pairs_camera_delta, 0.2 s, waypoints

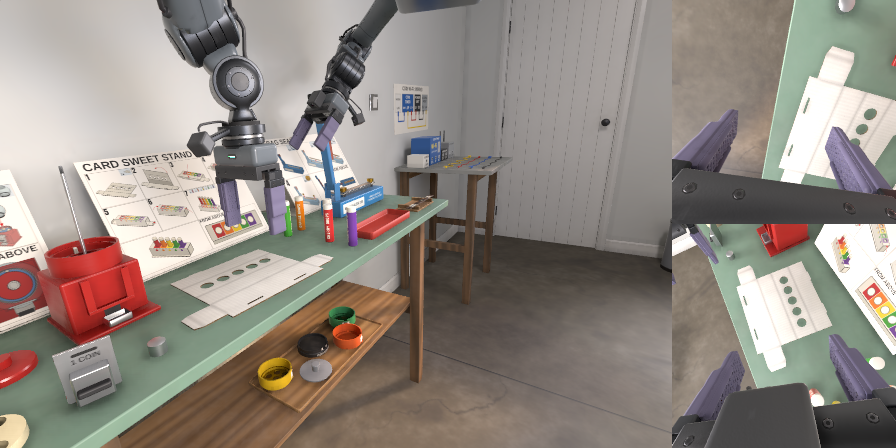R -67 -189 819, -46 88 -16, -63 -19 76, 94. L -134 -4 570, 6 96 29, -82 -12 56, 94. Base. Camera 1176, -6 -95 -29

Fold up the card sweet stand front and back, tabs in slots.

R: position x=+1 y=+0 z=+0 | L: position x=+1 y=+0 z=+0 | base forward=+6 left=+3 turn_left=-2.2
